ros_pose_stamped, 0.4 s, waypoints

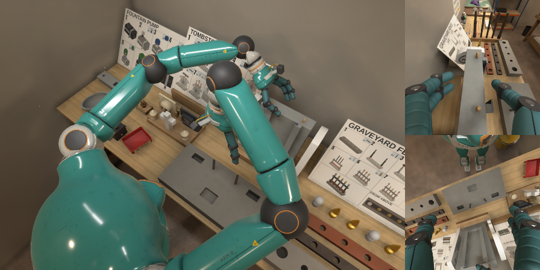R 372 -15 433, 0 0 -100, 0 100 0, 126, tips 0 -75 146, 12 74 147, -12 74 147. L 671 12 358, 24 -75 -62, -95 -30 0, 69, tips 0 43 146, 12 -42 147, -12 -42 147. Base. Camera 107 -317 1063, 31 45 -83, 82 -57 0
right_pose: {position: {x: 0.3717, y: -0.0146, z: 0.4335}, orientation: {x: 0.000, y: -1.000, z: 0.002, w: 0.001}}
right_gripper: {position: 0.1261}
right_thumb: {thumb_x: 0.0000, thumb_y: -0.0749, thumb_z: 0.1456}
right_index: {index_x: 0.0115, index_y: 0.0736, index_z: 0.1467}
right_middle: {middle_x: -0.0115, middle_y: 0.0736, middle_z: 0.1467}
left_pose: {position: {x: 0.6709, y: 0.0123, z: 0.3576}, orientation: {x: 0.725, y: -0.533, z: 0.353, w: 0.256}}
left_gripper: {position: 0.0685}
left_thumb: {thumb_x: 0.0000, thumb_y: 0.0435, thumb_z: 0.1458}
left_index: {index_x: 0.0115, index_y: -0.0421, index_z: 0.1467}
left_middle: {middle_x: -0.0115, middle_y: -0.0421, middle_z: 0.1467}
base: {forward: 0.0000, left: 0.0000, turn_left: 0.000}

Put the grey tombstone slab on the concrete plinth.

right_pose: {position: {x: 0.3718, y: -0.0147, z: 0.4335}, orientation: {x: 0.000, y: -1.000, z: 0.002, w: 0.001}}
left_pose: {position: {x: 0.6735, y: -0.0078, z: 0.3177}, orientation: {x: 0.728, y: -0.528, z: 0.353, w: 0.258}}
left_gripper: {position: 0.0552}
left_thumb: {thumb_x: 0.0000, thumb_y: 0.0365, thumb_z: 0.1458}
left_index: {index_x: 0.0115, index_y: -0.0346, index_z: 0.1467}
left_middle: {middle_x: -0.0115, middle_y: -0.0346, middle_z: 0.1467}
